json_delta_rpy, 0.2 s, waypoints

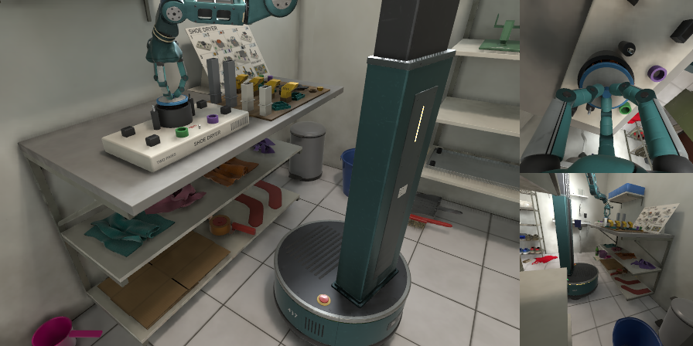R 369 435 938, 0 -1 -100, -97 -25 1, 10, tips 0 -13 152, 12 7 152, -12 7 152. Base. Camera -515 821 1199, 67 -54 -50, -64 -77 -2

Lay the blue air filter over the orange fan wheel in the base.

{"arm": {"position": {"x": 0.0, "y": 0.0, "z": -6.0}, "rotation": {"roll": 0.5, "pitch": -0.2, "yaw": -0.1}, "grip": 0.00, "thumb": {"thumb_x": 0.0, "thumb_y": 11.7, "thumb_z": -5.8}, "index": {"index_x": -16.3, "index_y": -9.1, "index_z": -9.9}, "middle": {"middle_x": 15.6, "middle_y": -8.8, "middle_z": -9.6}}}
